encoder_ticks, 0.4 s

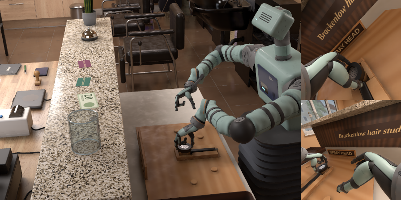R joints 14 75 -21 132 64 -28 87, 433 -181 908, 4 82 -57, 100 -5 0, 49, tips 12 -3 104, 13 81 106, 5 36 63. L joints 83 38 -81 110 69 -100 126, 497 28 836, 0 0 -100, -100 0 0, 35, tips 13 -6 105, 12 -71 105, 6 -37 58. Torso joints 201. Camera 950 1541 1853, -18 -88 -45, -98 21 -3
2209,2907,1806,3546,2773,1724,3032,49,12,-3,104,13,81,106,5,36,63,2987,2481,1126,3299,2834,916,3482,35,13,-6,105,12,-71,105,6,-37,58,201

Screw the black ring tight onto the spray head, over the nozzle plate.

2210,2908,1806,3545,2774,1725,3032,49,12,-3,104,13,81,106,6,36,63,2979,2603,1121,3279,2833,1420,2703,20,13,-23,103,14,-55,103,6,-37,55,201
